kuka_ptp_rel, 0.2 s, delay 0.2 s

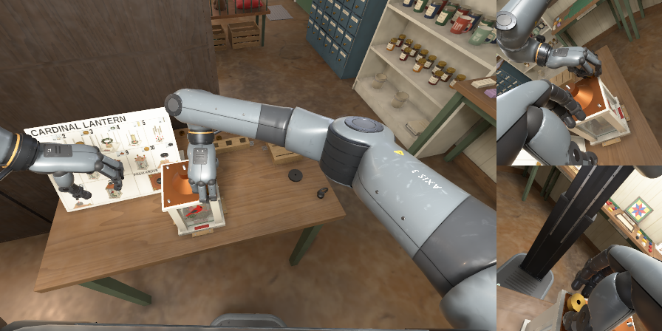R joints 75 7 -71 62 110 -100 -110, 448 106 1064, -4 0 -100, -100 1 4, 30, tips 17 23 123, 26 70 125, 6 70 125, -13 40 66. L joints 94 124 -122 120 -47 46 104, 385 329 1168, -1 1 -100, -50 87 1, 45, tips 17 -16 123, 26 -77 125, 6 -77 125, -13 -40 66. Torso joints 853. Base. Head 1 53. Camera 125 2 1600, 60 1 -80, 2 -100 0

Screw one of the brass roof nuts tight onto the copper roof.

R: PTP_REL {A1 0.11, A2 -0.13, A3 0.06, A4 -0.13, A5 0.03, A6 -0.06, A7 0.06}
R: GRIP(19.2)
R: SET_thumb({thumb_x 0.0, thumb_y 1.0, thumb_z 0.0})
R: SET_index({index_x -1.0, index_y -1.0, index_z 0.0})
R: SET_middle({middle_x 0.0, middle_y -1.0, middle_z 0.0})
L: PTP_REL {A1 0.00, A2 0.05, A3 -0.05, A4 -0.04, A5 0.07, A6 0.04, A7 -0.14}
